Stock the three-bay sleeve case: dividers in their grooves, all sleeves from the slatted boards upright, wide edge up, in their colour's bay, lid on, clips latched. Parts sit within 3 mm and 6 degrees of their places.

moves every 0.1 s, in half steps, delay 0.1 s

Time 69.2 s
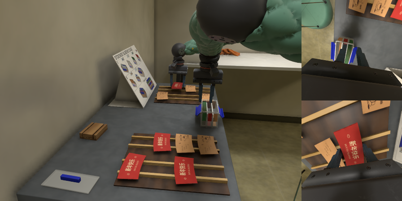C521 R540608594500600500402500521062e659526622 L554586471499600500402499520030e538498347

R482496389 L477466394e529500396
R483494385498496500500 L479466394e535500394
R483492387 L481468393e538506399
R482492383500496500500 L476464391e545506393
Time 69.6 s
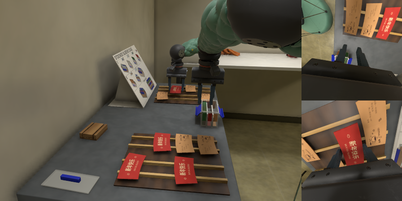C521 R536608574500600500402500519062e651525620 L549581453500600500402500520030e543497329

R482492383 L476466391e548510397
R482494383500496500500 L476466391e552512398
R481492385 L477468392e554516406
R481492387e416490455 L473472393e556520411
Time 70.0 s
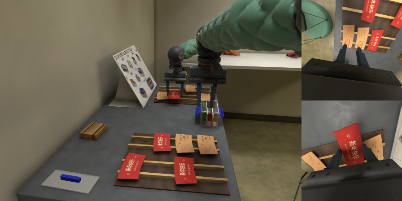C521 R531607547500600500401500516062e633522612 L543573427499600500402499520030e557499300

R483492385500496500500e415490450 L468476393e558524413
R483492385e414492448 L464482392e556528422
R482494383498496500500e413496444 L460486393e557530425
R481494387 L455492398e550532438
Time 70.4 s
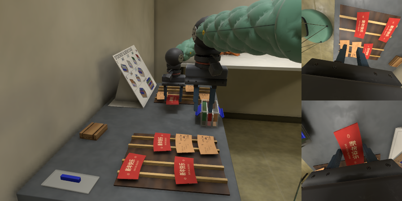C521 R526606524500600500401500514062e617519603 L535569405500600500402500520030e570504282

R483496385500496500500 L449494399e548532444
R482494389 L443496405e537528460
R482494389500496502500 L436496411e527524470
R484492389 L424498420e514516484
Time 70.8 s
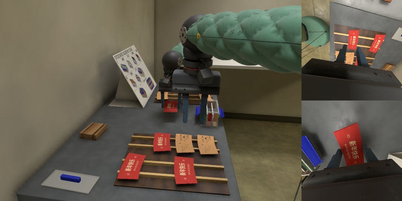C521 R522606503500600500401500512062e605517593 L525568387500600500402500520030e579509272

R483492387498496500500 L416498429
R482494389 L409496443
R481494387498496500500 L407496452
R482494391e434504412 L421496465
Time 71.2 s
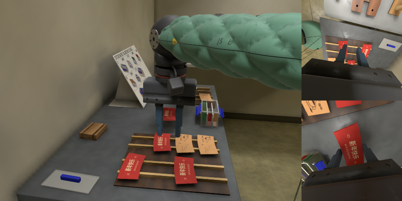C521 R517605479500600500400500510062e590517578 L507569371500600500402500520030e582512269

R486494390e437504409 L443496478
R484492389500496502500e437508400 L470494489
R485494394e445510405
R489502416
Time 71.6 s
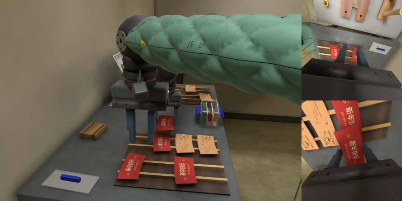C521 R513604455500600500400500508062e577516560 L494569366500600500402500520030e579512271

R492510446498498500500
R498514478 L501496506500500500500
R500506494
hold
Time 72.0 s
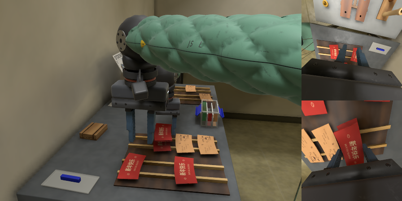C521 R511606442500600500400500506062e571518550 L494569366500600500402500520030e579512272

R502498501
hold
hold
hold
